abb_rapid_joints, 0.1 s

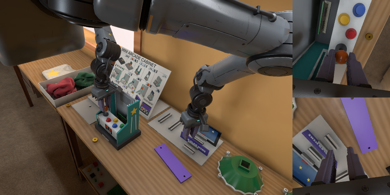R joints 76 48 -123 95 -48 -13 71, 403 -308 141, 0 0 -100, -90 44 0, 25. L joints 73 11 -128 113 -57 -30 -76, 233 64 152, 0 0 -100, -100 -9 0, 26. Torso joints 711. Base. Camera -122 -534 728, 58 55 -60, 71 -70 6
T_ROB_R: MoveAbsJ [76.2,47.6,-122.6,95.3,-47.8,-12.8,71.4], vmax, fine, tool0;
T_ROB_R: g_MoveTo 25.2;
T_ROB_L: MoveAbsJ [73.3,10.6,-128.0,112.7,-56.7,-30.3,-76.4], vmax, fine, tool0;
T_ROB_L: g_MoveTo 25.5;
Set_torso [710.7];
Set_base [0.0,0.0,0.0];

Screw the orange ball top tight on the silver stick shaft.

T_ROB_R: MoveAbsJ [76.2,47.6,-122.6,95.4,-47.9,-12.9,71.4], vmax, fine, tool0;
T_ROB_L: MoveAbsJ [74.0,10.2,-128.8,112.9,-56.0,-29.9,-85.0], vmax, fine, tool0;
T_ROB_L: g_MoveTo 20.7;
Set_base [-0.1,0.0,0.0];
